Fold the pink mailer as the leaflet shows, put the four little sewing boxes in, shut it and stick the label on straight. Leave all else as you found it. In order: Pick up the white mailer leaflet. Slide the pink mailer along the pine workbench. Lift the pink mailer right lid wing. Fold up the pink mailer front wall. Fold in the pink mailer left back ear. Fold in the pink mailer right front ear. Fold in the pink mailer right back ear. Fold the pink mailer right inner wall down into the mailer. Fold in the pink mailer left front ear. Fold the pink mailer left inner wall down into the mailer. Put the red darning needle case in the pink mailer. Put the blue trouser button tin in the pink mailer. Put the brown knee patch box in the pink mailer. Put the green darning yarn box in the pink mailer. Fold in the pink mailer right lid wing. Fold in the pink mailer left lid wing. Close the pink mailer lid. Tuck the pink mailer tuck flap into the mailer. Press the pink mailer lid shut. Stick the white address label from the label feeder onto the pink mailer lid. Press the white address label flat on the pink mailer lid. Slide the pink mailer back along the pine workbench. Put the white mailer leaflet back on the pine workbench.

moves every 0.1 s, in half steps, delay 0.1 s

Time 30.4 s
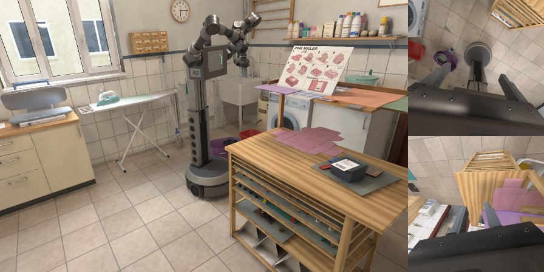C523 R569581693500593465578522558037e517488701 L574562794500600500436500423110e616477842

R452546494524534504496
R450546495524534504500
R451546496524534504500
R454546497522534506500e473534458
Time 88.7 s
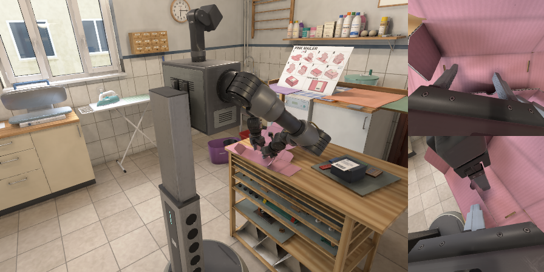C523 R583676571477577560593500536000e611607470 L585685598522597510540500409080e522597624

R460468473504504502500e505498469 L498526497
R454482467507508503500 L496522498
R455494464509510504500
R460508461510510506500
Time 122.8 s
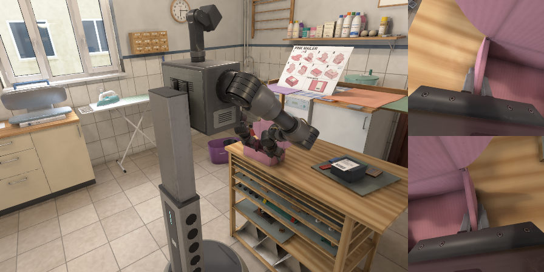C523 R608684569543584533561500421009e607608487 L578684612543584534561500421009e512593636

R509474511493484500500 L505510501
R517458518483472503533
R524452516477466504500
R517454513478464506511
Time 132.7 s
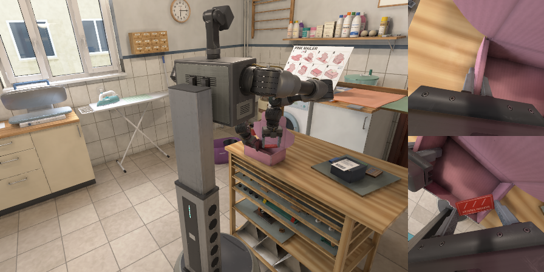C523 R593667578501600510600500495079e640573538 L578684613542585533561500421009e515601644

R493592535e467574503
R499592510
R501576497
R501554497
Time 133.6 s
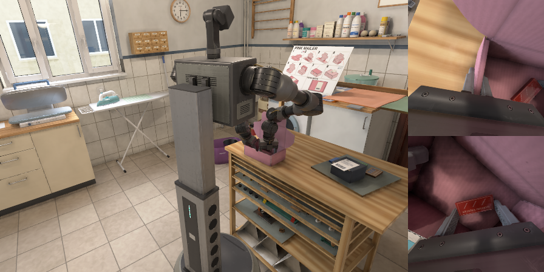C523 R593686581501599511600500495079e633588537 L578684613542585533561500420009e515601644

hold
hold
R501500497
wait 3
R500500500500500500514
R500500500500500500512
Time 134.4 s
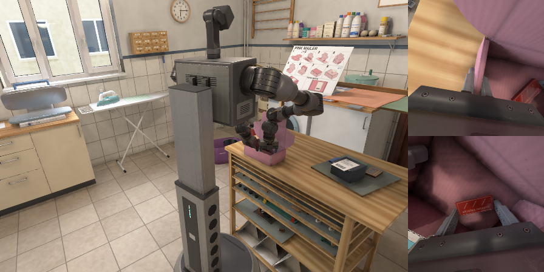C523 R593686580501599511600500495079e634588537 L578684613542585533561500420009e515601644

hold
hold
hold
hold
R500478500
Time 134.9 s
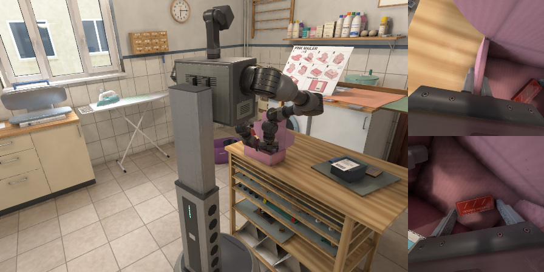C523 R593686580501599511600500495091e634588537 L578684613542585533561500420009e515601644

R500440500
R500410500e522442513
R500402496e523432514
R506412478498500501503
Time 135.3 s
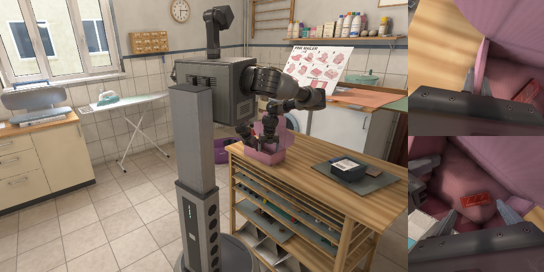C523 R593668580501599511600500495091e637579539 L578684613542585533561500420009e515601644

R512432451
R518460421498500501504e539462456
R522480408e539472444
R539492409503496501500
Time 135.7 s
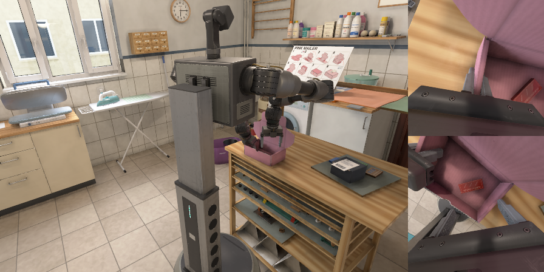C523 R597660564500599511600500495095e645570531 L578684613542585533561500420009e515601644

R565496429510488501500
R585498440515480502500
R594500444518476503500
R594500444520476502500
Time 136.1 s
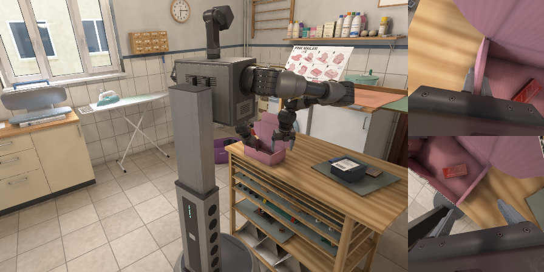C523 R614660552497598521600501509095e654569500 L578684613542585533561500420009e515601644

R594498446520478502500
R595500452517478501500
R599506467515478502500e490476394
R601516486512480500500 L498502501
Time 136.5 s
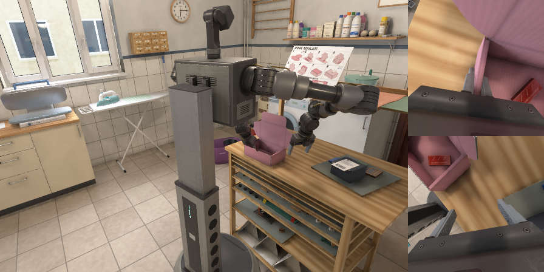C523 R630661544492595531597501523095e654566470 L578684613542584533561500421009e515601644

R606524509507484500500
R603530525502486499500
R602534530500488500500
R600532531500488500500
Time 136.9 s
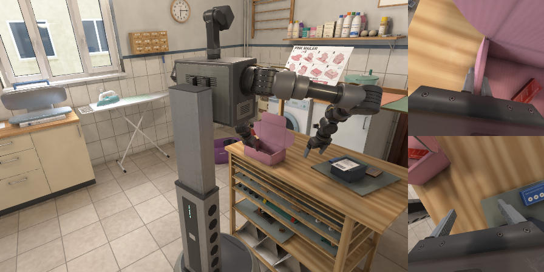C523 R652666547488594532594500533095e654566473 L578684613542585533561500421009e515601644

R601532528500488500500
R601532528499488498500e502514578
R603534527499488498500e499518592
R596530529501488497500e494522599
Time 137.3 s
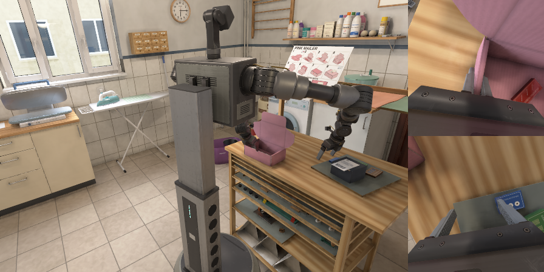C523 R673673552485594531591501541095e655570489 L578684613542585533561500421009e515601644

R587528525499490498500e483528604
R578526521499492498500e474536609
R553516515e476530580
R523506507501498497500
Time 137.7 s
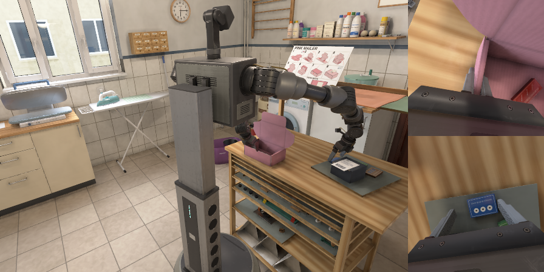C523 R688678556483594530588501547095e651576509 L578684613542585533561500420009e515601644

R505500501
hold
hold
R501520502
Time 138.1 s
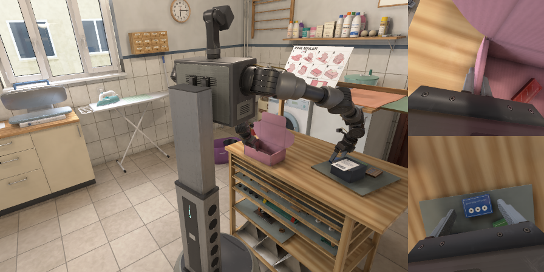C523 R689678556484594531588500547095e651577509 L578684613542585533561500420009e515601644

R501538502
R500532500
hold
hold
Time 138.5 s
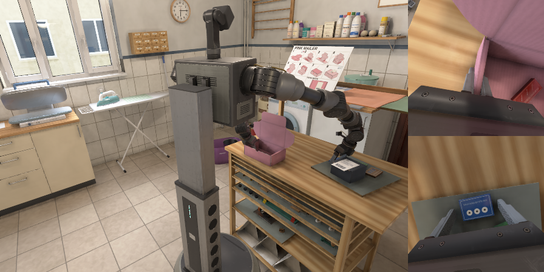C523 R689683557484594531588500547095e648582513 L578684613542585533561500420009e515601644

R500500500498500501460
R500500500498500501460
R498502501499500498460
R500500500499500498460
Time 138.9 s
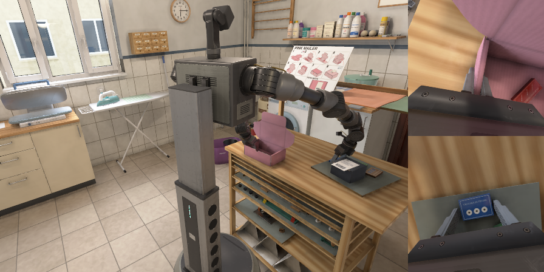C523 R689683556484594530588500547069e648582514 L578684613542585532561500420009e515601644

R500500500500500500490
R500500500500500500490
R495498499500500500490
R475480494500504500500
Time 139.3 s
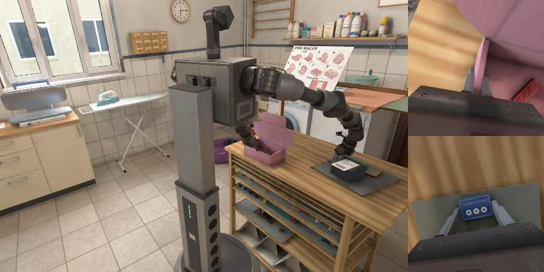C523 R688683556484594530588500547069e648581513 L578684613542585533561500420009e515601644

R455456487500506500500e538456403
R433444482501508502500e530460375
R413452475501508502500
R397460473501512502500
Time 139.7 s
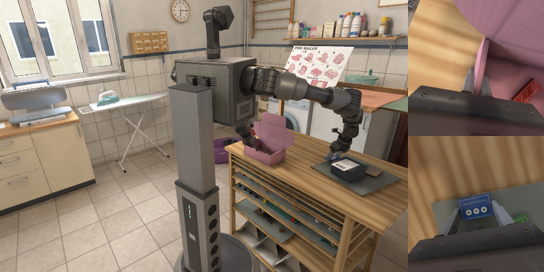C523 R676674553486594531591500542069e654574491 L578684613542585533561500420009e515601644

R390462472501512502500
R390464472501512502500
R392466471501512502500
R394468470501514502500
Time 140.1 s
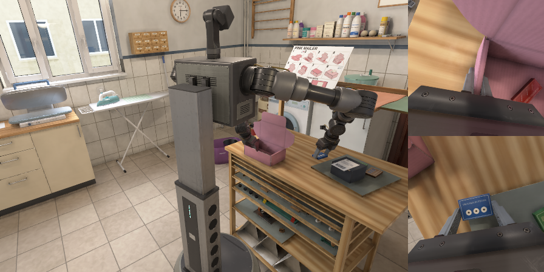C523 R654667547489594532594499534069e653571472 L578684613542585532561500420009e515601644

R393466473499514503500
R391470481498514501500e496494474
R393474496500516500500
R394484517500518500500
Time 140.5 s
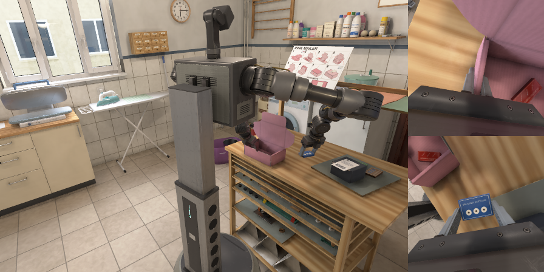C523 R633661544493594533597499523069e652570466 L578684613542585533561500420009e515601644

R395494539499522503500
R397500554499522503500e506538599
R402502559500524500500e500538621
R404502562500522500500e492536638
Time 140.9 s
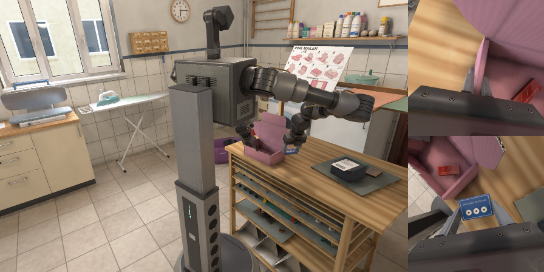C523 R612660553498594534600500508069e653577483 L578684613542585533561500420009e515601644

R406502565500522500500e479534655
R423504578500518500500e471524657
R444508594
R465524598498504501500
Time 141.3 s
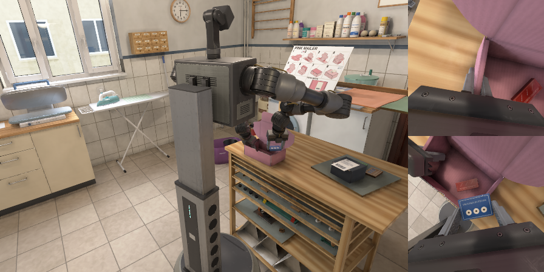C523 R596661569502594534600500496069e647583513 L578684613542585533561500420009e515601644

R477544591
R486568562
R494586529e472554496
R500582504
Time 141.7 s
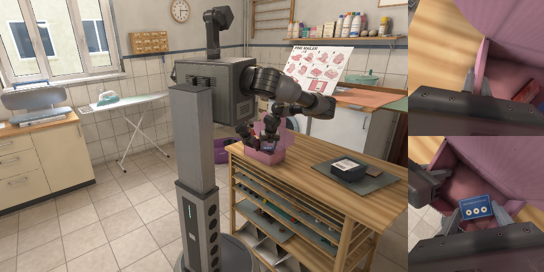C523 R593676583502594533600500495069e640591522 L578684613542585532561500421009e515601644

R502564496
R502536496
R503516498
hold
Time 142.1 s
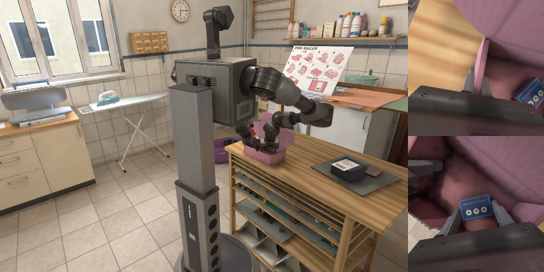C523 R593683582501594534600500495069e638597519 L578684613542585533561500420009e515601644

hold
hold
R500500500500500500514
R500500500500500500512
hold
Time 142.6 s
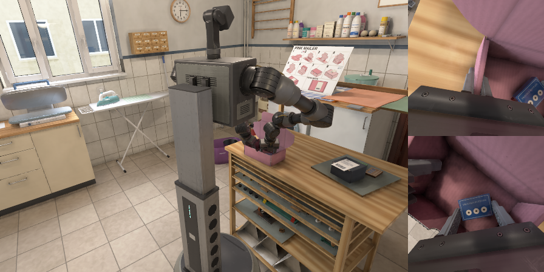C523 R593683582501594534600500495082e638597519 L578684613542585533561500420009e515601644

hold
R500490500
R500458500
R500424500e518456522
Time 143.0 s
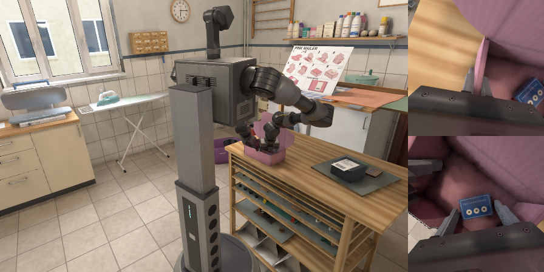C523 R593679582501594534600500495081e639595519 L578684613542585533561500420009e515601644

R501408495e523442526
R505410481500500500503e524440516
R511438452e526456485
R516464425499500498504
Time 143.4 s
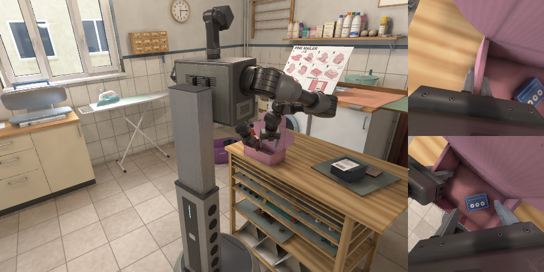C523 R594662578502594535600500495084e644584521 L578684613542585532561500420009e515601644

R520486409
R530494410498504501500
R560508425495512503500
R592514447492520502500
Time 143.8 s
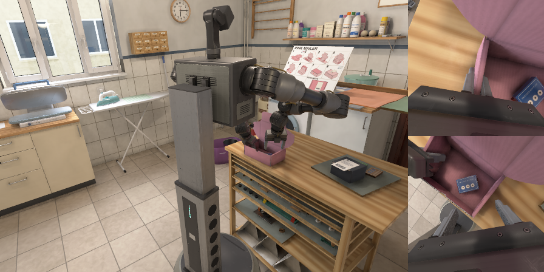C523 R600661560502594533600500492085e650582503 L578684613542585533561500420009e515601644

R608518459489524502500
R611518459488526503497e516470425
R610520458488526503500e511472433
R609518460489526502500e507474442
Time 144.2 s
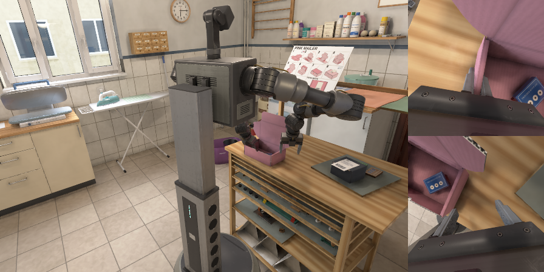C523 R623665552506597525597501474082e653577487 L578684613542585533561500420009e515601644

R611520471491528501500e504480460
R613520486494532501500
R615522506496534500500
R612522524499536498500
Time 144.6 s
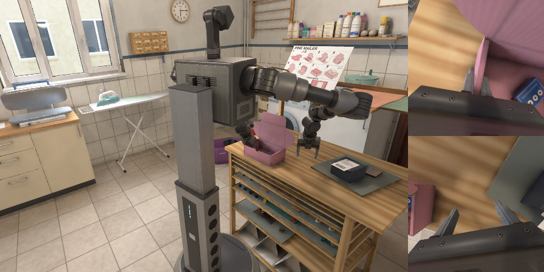C523 R646669548509598518589500454082e653574481 L578684613542585533561500420009e515601644

R611524534499536498500
R611524534500536500500
R611522534500536500500e498508555
R612522531501536497500e496510563
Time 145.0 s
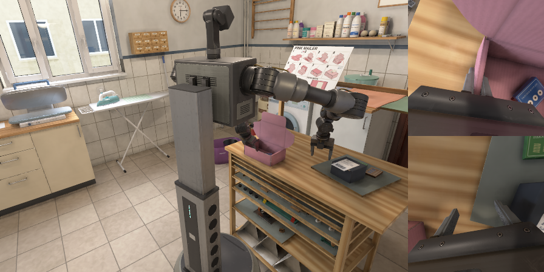C523 R668674554513598515574501433082e653577490 L578684613542585533561500420009e515601644

R611522529501536497500e491512571
R611520518501534497500
R599514483499524498500
R587508443499512498500
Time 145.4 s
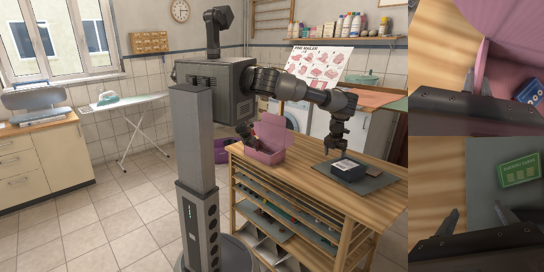C523 R690678556517598512558500419082e651579503 L578684613542585532561500420009e515601644

R577504414
R571502404502502499500
R567500406
R567500406
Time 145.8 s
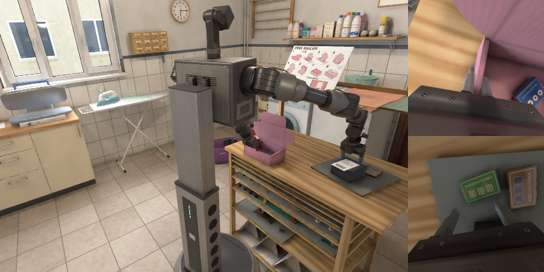C523 R707678536517598512556500417082e652579497 L578684613542585533561501420009e515601644

R566500404
R562500412e493512523
R538500447e494508525
R515498482
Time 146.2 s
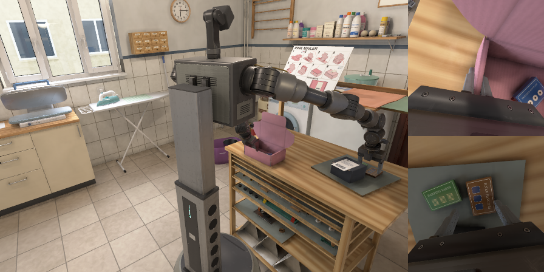C523 R717678521517598512556501417082e651581499 L578684613542585533561500420009e515601644

hold
hold
hold
hold
R501522495500496500500
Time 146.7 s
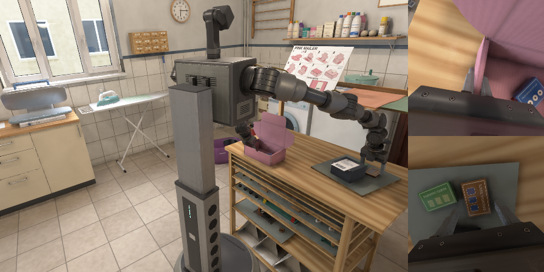C523 R717678521517598512556500417082e651580499 L578684613542585532561500420009e515601644

R501538490500492500460
R501530495498492501460
R503510501500498500460
R501500502499500498460
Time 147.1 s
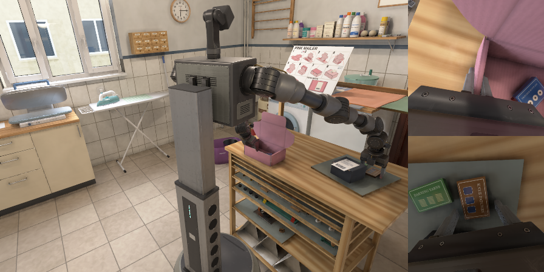C523 R717683520516598512560500420063e647588506 L578684613542585532561500420009e515601644

R499500498499500498460
R501500497500500500490
R500500500500500500490
R489492513500500500490e514478477
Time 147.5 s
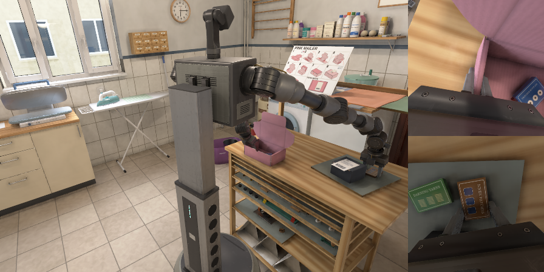C523 R717683520516598512559500420057e647587506 L578684613542585532561500420009e515601644

R479480531e527460451
R474470541
R465474554
R449484575
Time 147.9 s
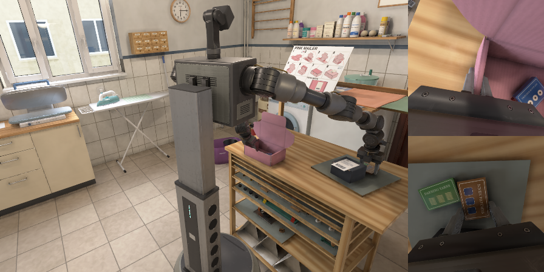C523 R713680526517598512559499420057e651580496 L578684613542585532561500420009e515601644

R439494593
R431500599
R431502599
R432500597
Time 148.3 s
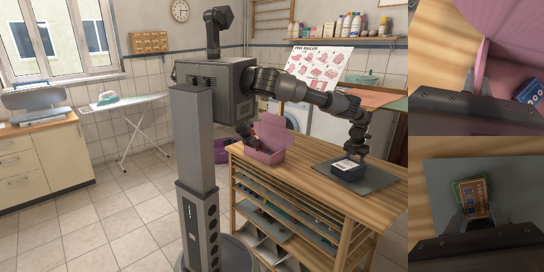C523 R701678544517598512559500420057e651581499 L578684613542585532561500420009e515601644

R423494574500498500500e499500517
R409484538500496500500e506492475
R398474498501494502500e511488440
R399468467501494502500
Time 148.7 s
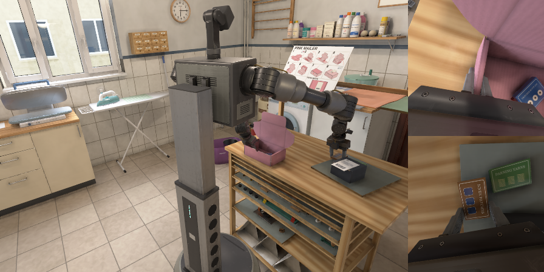C523 R684676557517598512561499421057e652580496 L578684613542585532561500420009e515601644

R400466453501494502500
R398468449499494503500
R399466451499492503500
R398466449498492501500e502482450
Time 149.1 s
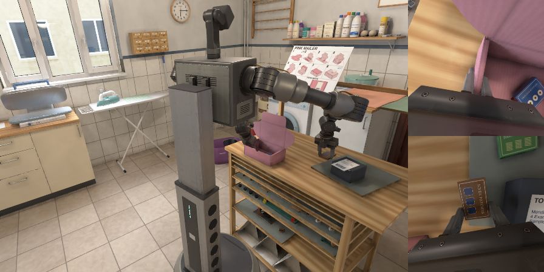C523 R663669548516598514564500423057e652578481 L578684613542585532561500420009e515601644

R399466451498492501500e503480463
R400466453499492503500e502480473
R401472463499484503500e501490486
R409480484498474501500e501500509
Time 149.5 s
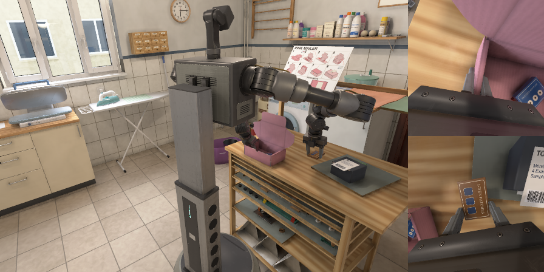C523 R642662539515598515569500427057e653574475 L578684613542585532561500420009e515601644

R422490509498464501500e501510529
R438496525498460501500
R449500531498460501500
R450500533500460500500
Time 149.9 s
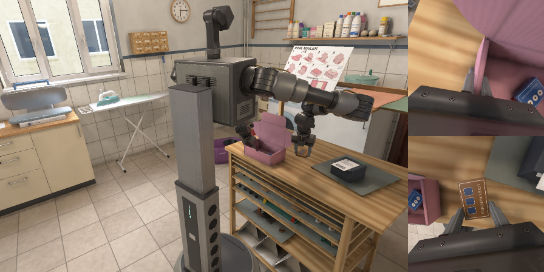C523 R626660542511598518586500450057e653577481 L578684613542585532561500420009e515601644

R450502533500460500500e501506544
R451502531500458500500e502494550
R452500533500458500500e502496550
R452500533501460502500e495504547
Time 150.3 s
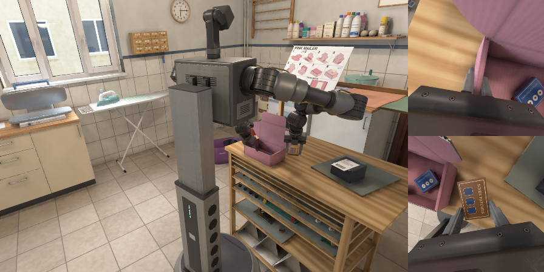C523 R618660548506598520596499473057e653577491 L578684613542585532561500420009e515601644

R452500533501460502500
R452500533500460500500
R452500533500460500500
R452500533500460500500
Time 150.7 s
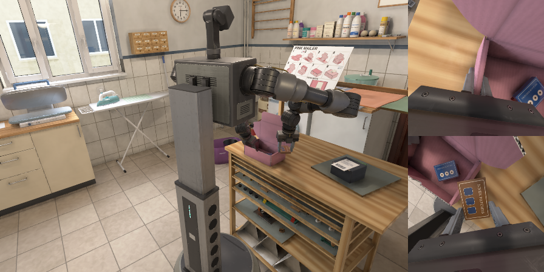C523 R606660555499598521600500505057e651579501 L578684613542585532561500420009e515601644

R451502543500460500500
R449506559500462500500e480498584
R454514579500470500500e476492596
R467526592e468502591
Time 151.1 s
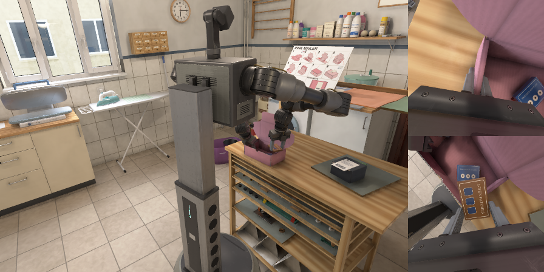C523 R598661565494598520596500529057e648580517 L578684613542585533561501420009e515601644

R481550581500496500500e464530561
R491576547e465560519
R498580515
R503566501
